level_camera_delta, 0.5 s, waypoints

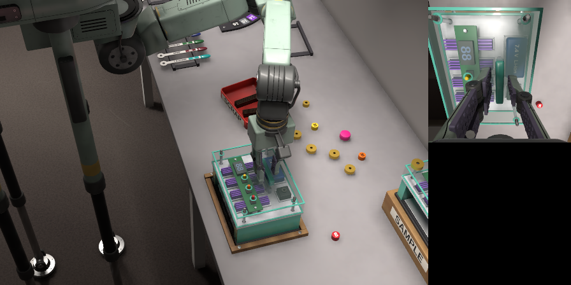R 118 1011 873, 0 100 0, 96 0 27, 25. Base. Camera 1135, 0 73 68, 100 0 0

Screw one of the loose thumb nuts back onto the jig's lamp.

R502470504500478500511 B500500500
